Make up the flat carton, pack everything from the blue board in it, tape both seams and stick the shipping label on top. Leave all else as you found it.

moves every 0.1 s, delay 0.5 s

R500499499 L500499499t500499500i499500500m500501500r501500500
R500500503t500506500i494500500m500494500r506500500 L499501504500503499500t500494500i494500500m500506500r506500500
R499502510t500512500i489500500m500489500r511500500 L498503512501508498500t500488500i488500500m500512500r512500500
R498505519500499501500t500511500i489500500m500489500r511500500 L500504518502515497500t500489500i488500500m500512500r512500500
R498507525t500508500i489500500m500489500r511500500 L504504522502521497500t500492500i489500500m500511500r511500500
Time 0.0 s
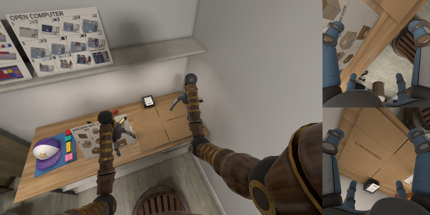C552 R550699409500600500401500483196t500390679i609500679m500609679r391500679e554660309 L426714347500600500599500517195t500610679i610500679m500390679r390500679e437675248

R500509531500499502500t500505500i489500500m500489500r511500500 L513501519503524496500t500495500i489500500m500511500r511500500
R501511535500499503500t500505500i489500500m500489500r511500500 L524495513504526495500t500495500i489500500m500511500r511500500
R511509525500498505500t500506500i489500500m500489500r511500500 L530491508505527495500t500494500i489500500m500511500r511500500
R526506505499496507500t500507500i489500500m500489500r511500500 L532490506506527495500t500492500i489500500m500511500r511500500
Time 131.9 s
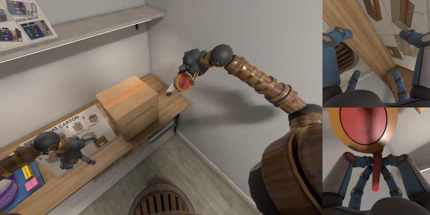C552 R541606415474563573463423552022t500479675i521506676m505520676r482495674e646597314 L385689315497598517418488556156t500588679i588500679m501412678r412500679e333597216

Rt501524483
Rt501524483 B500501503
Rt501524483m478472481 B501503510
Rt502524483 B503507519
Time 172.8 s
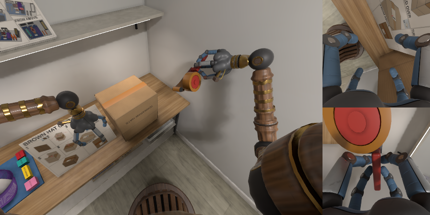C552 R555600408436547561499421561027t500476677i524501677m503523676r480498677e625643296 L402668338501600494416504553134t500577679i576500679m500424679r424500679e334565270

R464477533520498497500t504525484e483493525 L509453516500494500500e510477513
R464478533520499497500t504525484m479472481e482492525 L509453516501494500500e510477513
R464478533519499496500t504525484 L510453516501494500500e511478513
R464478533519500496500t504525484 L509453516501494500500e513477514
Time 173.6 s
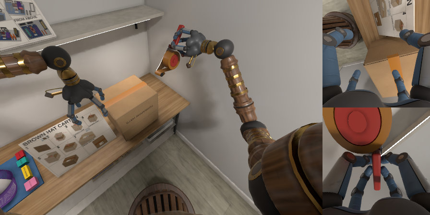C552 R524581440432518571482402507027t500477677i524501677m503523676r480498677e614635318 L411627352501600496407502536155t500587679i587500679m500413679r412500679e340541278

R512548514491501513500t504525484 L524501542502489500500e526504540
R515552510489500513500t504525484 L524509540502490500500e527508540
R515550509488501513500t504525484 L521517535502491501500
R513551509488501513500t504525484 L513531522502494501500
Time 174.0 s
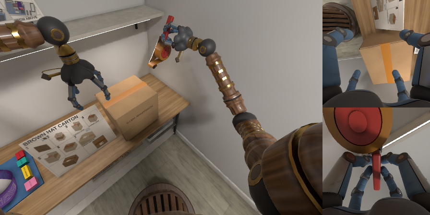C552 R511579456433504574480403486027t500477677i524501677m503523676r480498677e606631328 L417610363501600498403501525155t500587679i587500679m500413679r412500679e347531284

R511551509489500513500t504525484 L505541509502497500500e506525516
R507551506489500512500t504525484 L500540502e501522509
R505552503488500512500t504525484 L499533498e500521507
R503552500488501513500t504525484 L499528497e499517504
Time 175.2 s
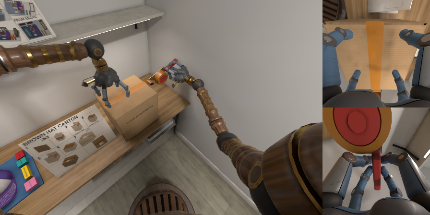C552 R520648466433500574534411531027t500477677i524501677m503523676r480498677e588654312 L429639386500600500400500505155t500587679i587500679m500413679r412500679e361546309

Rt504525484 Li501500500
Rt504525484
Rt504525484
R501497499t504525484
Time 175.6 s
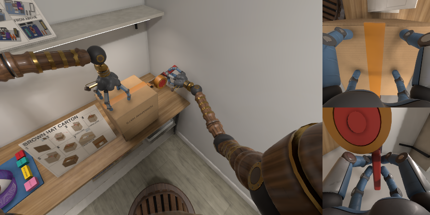C552 R520657466433500574541416537027t500477677i524501677m503523676r480498677e585656311 L429644386500600500400500505155t500587679i587500679m500413679r412500679e361550310

Rt504525484 Lr500499500
Rt504525484i468482477
Rt504525484
Rt504525484 Li501500500m499498499
Rt504525484
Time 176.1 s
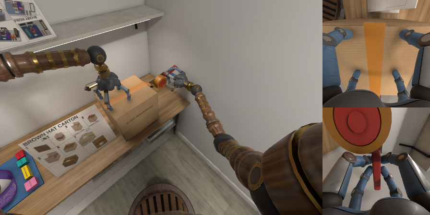C552 R520657467433501574540416537027t500477677i524501677m503523676r480498677e585656311 L429644386500600500400500505155t500587679i587500679m500413679r412500679e361550310

R498498497t504525484
R495499494500500500500t504525484 Lm500501500
R492499492t504525484
R491499492t504525484
R492500491t504525484
R492499491t504525484 Lr499500500
R495499494t504525484
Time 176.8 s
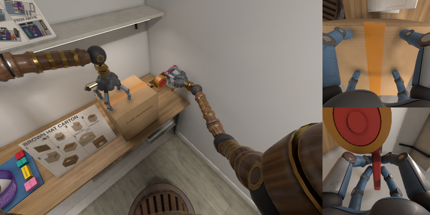C552 R520657466433501574540416537027t500477677i524501677m503523676r480498677e585656311 L429644386500600500400500505157t500587679i588500679m500411678r413500679e361550310

R498498497t504525484 L500502498
Rt504525484
Rt504525484 Lr499499500
Rt504525484
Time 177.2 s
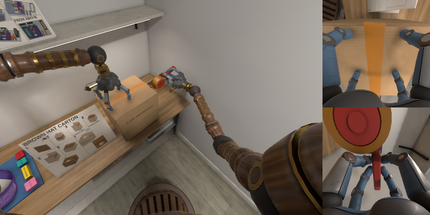C552 R516658463433501574540416537027t500477677i524501677m503523676r480498677e584657308 L429644386500600500400500505156t500587679i588500679m500412678r413500679e361550310

R498494497t504525484 Lm501500501
R498488497t504524484
R497483497t504525484e507495505
R497481497t504524484
R498480497t504524485m479471480
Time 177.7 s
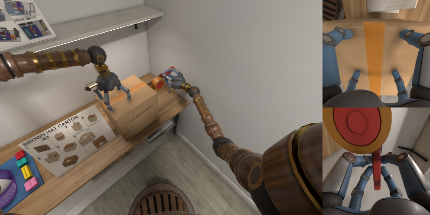C552 R515658462433501574540416537027t500477677i524501677m503523676r480498677e583658307 L429644386500600500400500505156t500587679i588500679m500412678r413500679e361550310

R498481497t504524485 Lr498499501
R497480497500500500500t504524485 Li500499501
R497478497502500498500t504524485
R496471496506499494500t504524485 Li499499501
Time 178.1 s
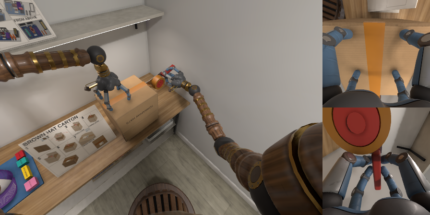C552 R515653462433501574540416536027t500477677i524501677m503524676r480499677e585658307 L429644386501600500400501505155t500587679i588500679m500412679r413500679e361550310

R495462495511499489500t504524485e512489510 Li499499500
R492456492514500485500t504524485 Lm500500499
R490454490516500483500t504524485 Lr498500499
R487456487516500483500t504524485
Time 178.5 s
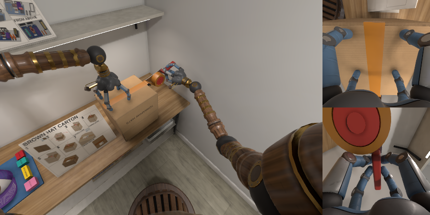C552 R515645462433501575538415535027t500477677i524501677m504524676r480499677e588656308 L429644386500600500400500505155t500587679i588500679m500412679r413500679e361550310

R484458485516500483500t504524485
R481461482516500483500t504524485
R479463480517500483500t504524485
R477466477517499483500t504524485 Lr499500500
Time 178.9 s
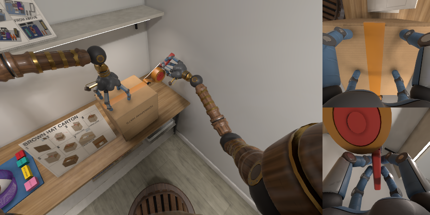C552 R512629460433501575519404519027t500477677i524501677m503523676r480498677e592653311 L429644386500600500400500505155t500587679i588500679m500412679r412499679e361550310

R475469475517499483500t504524485
R473474474517500483500t504524485
R471477473517500483500t504524485 Lm500500501
R470481472517500483500t504524485
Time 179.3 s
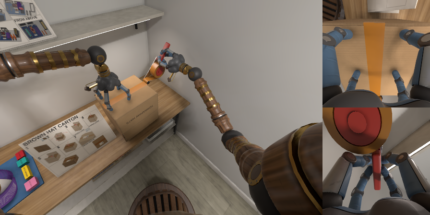C552 R505612453434501575491401494027t500477677i524501677m503523676r480498677e594650313 L429644386500600500400500505155t500587679i588500679m500412678r412500679e361550310

R469485470517500482500t504524485e496497507 Lr500501501
R468490469516500482500t504524485e495498506
R468493470517500483500t504524485 Li499500501
R471497473515499485500t504524485
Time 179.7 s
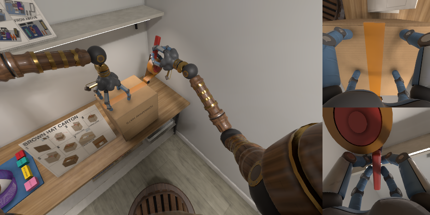C552 R494600443434501575464412469027t500477677i524501677m503523676r479498677e593650315 L429644386500600500400500505155t500587679i588500679m500412678r412500678e361550310

R477500477512500487500t504524485
R483501482509500491500t504524485i468481478r527519482
R488502487505499495500t504524485
R489501489t504524485 Lm499499500r500501500
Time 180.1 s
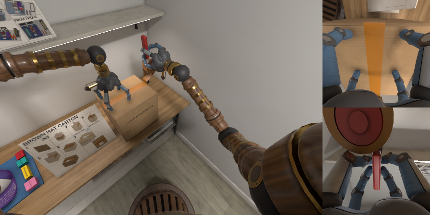C552 R480594431434500575442436450027t500477677i524502677m502523676r479498677e591649317 L429644386501600500400501505155t500587679i588500679m500413679r412500679e361550310

R488499488501500499500t504524485 Li499500500
R486499485t504523485
R484500484t504523486 Lm500499499
R484499484t504523486
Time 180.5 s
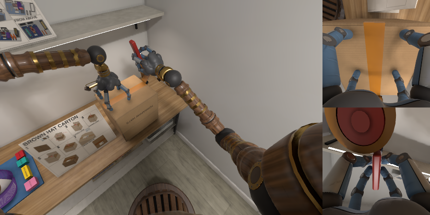C552 R470595422434500575433455441027t500477677i524502677m502523676r479497677e587651317 L429644386500600500400500505155t500587679i588500679m500413679r412500679e361550310

R485499485t504523486
R490500490t504523485 Lr501500500
R496500495t504523485
Rt504523485
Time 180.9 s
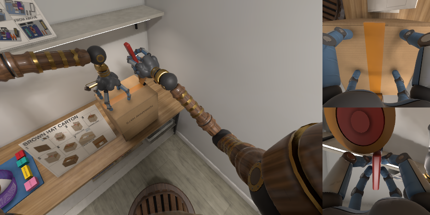C552 R464595417434500575432457440027t500477677i524502677m502523676r479497677e583652316 L429644386500600500400500505155t500587679i588500679m500412679r412500679e361550310

R501499499t504523485 Lm500501501
Rt504523486 Lr502501500
R500500498t504523485 L498497497501500499500
R498502496t504523485r527519481 L494489494502500498500
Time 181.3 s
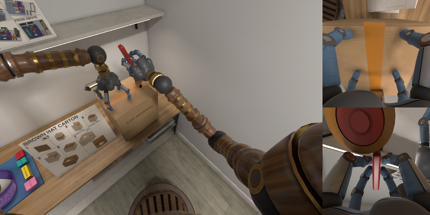C552 R458595412434500575432457440027t500477677i524502677m502523676r479497677e578655315 L430644386500600500400500505156t500587679i588500679m500412678r411500679e361550310

R495502494t504523485i469480478 L490479492503500497500r500499500e486491483
R494502493t504523485r528519481 L488473491504500495500i501500500r499499500e484491480
R495502493t504523485 L488472491504500495500e482494477
R495502494t504523485 L488472491504500495500e483494476
R495501494t504523485 L488472492504500494500e484495476
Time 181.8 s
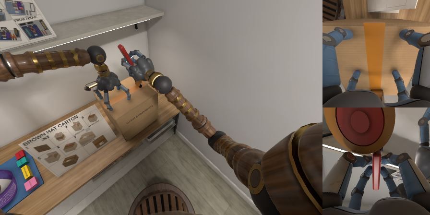C552 R458595411434500575432457440027t500477677i524502677m502524676r479497677e578655315 L429644386501600500400501505156t500587679i587500679m500412679r413500679e360550309

R495501495t504523485 L488472492504500494500e484497475
R496501495t504523485 L488472491504500494500e484498474
R497501495t504523485 L488471491504500494500e486500476
R495501493t504523485 L489471491504500494500e487500476
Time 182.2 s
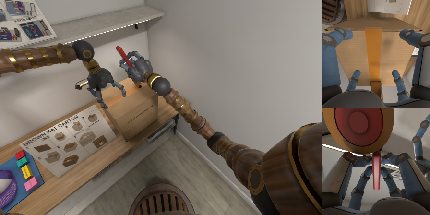C552 R456596410434500575432458440027t500477677i524502677m502524677r479498677e577656314 L424634383507600506400507505155t500588679i587500679m500413679r413500679e353546300

R494501493t504523486 L489472492504500494500e488500476
R495501493t504523486m480470479 L489472492505500494500
R495501493t504523486 L489472492505500494500
R495501493t504523485 L489472492504500493500
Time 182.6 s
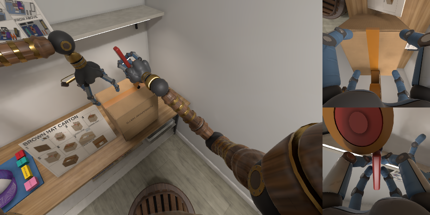C552 R454595408434500575432458440027t500477677i524502677m502524677r479498677e575656314 L419621380516598512401515506155t500588679i588500679m500413679r412500679e345543288

R495501493t504523486 L489472492504500493500e491505478
R495501494t504523486 L489472492505500493500e492504478
R495501494t504523486 L490471492505501494500e493507481
R495502494t504523486 L490471492505500494500e493509481
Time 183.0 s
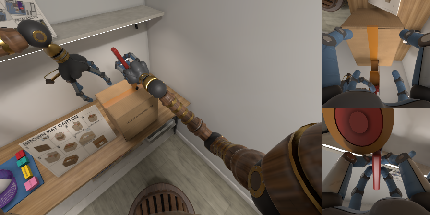C552 R451595405434500575432458440027t500477677i524502677m502524677r479498677e573657314 L413609377525595519403524507155t500588679i588500679m500413679r412500679e339542276

R495501494t504523486 L490472492505500493500e494509482
R495501494t504523486i469481479 L489472492505500493500e494510481
R495501493t504523486 L489472492505500493500e495510483
R495501492t504523486 L489472492505500492500e495514484
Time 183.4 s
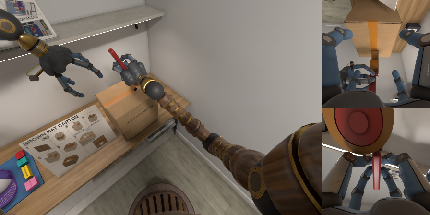C552 R449595403434500575432458440027t500477677i524502677m502524677r479498677e571657313 L408596374534590526406533509155t500588679i588500679m500413679r412500679e335544264

R494501492t504523486r528519481 L489473491505500492500e496514486
R492501492t504523486 L488473491506500492500e496514484
R491501490t504523486 L487473491506501492500
R491502489t504523486 L486474490506500492500
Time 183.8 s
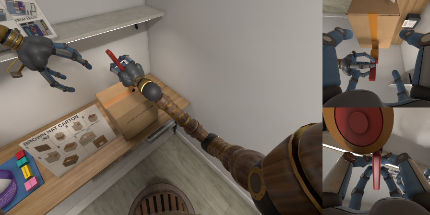C552 R446595401434500575432458440027t500477677i524502677m502524677r479498677e569658313 L403583371543584533410541512155t500588679i588500679m500413679r412500679e332547255

R490502489t504523486 L486475490507500492500
R489501488t504523486 L486475489507500491500e498520486
R488501487t504523486 L486475489507500491500e499516489
R486501485t504523486 L487476490506500492500e499516491
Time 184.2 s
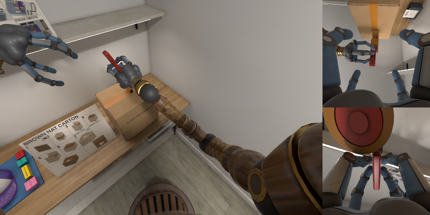C552 R443595398434500575432458440027t500477677i524502677m502524677r479498677e566658313 L398571368552575540415550516155t500588679i588500679m500413679r412500679e329552247

R483501482t504523486 L489477492505501493500e499513495
R480501479t504523486 L493483494504501495500
R479501478t504523486 L498489497
R484500483t504523486 L502494499
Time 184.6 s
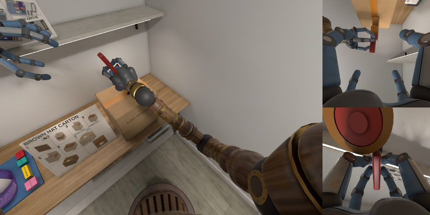C552 R438595394434500575432458440027t500477677i524502677m502524677r479498677e563659313 L391559364561564547422559522155t500588679i588500679m500413679r412500679e328560240

R494501492t504523486
Rt504523486
Rt504523486
R501501499t504523486
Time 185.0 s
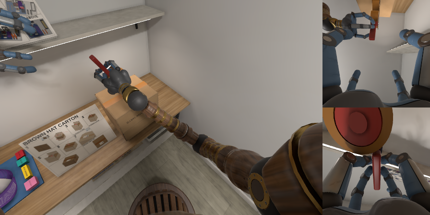C552 R430595387434500575432458440027t500477677i524502677m502524677r479498677e557659313 L386549361568553551429565527155t500588679i588500679m500413679r412500679e328564236

Rt504523486
Rt505523486
Rt505523486 L502499499
Rt505523486
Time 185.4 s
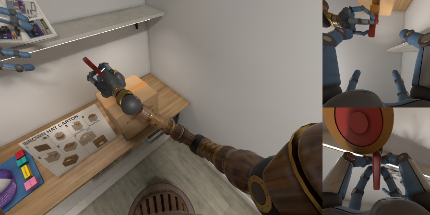C552 R426595383434500575432458440027t500477677i524502677m502524677r479498677e553659313 L386548361568553551429565527155t500588679i588500679m500413679r412500679e328564237

Rt505523486
Rt505523486
Rt505523486r528519480
R499501497t505523486 L502498499
R490500489t505523486 L502497499
R481500481t505523486 L502496499
R478500477t505523486e482495501 L501496498
